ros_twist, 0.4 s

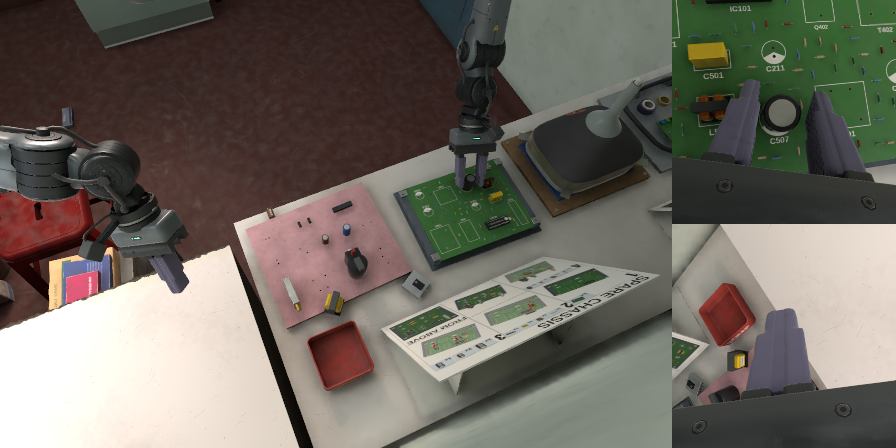R 358 -274 274, 59 -6 -80, -56 -75 -36, 0. L 404 384 63, 56 -30 -77, -47 -88 1, 37. Base. Camera 697 -187 970, -37 24 -90, 55 84 0

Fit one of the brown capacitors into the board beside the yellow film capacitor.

right_twist: {linear: {x: 0.000, y: 0.000, z: 0.000}, angular: {x: 0.00, y: 0.00, z: 0.00}}
right_gripper: {position: 0.000}
left_twist: {linear: {x: -0.005, y: -0.020, z: 0.074}, angular: {x: 0.00, y: 0.00, z: 0.02}}
left_gripper: {position: 0.037}
cmd_vel: {linear: {x: 0.000, y: 0.000}, angular: {z: 0.000}}
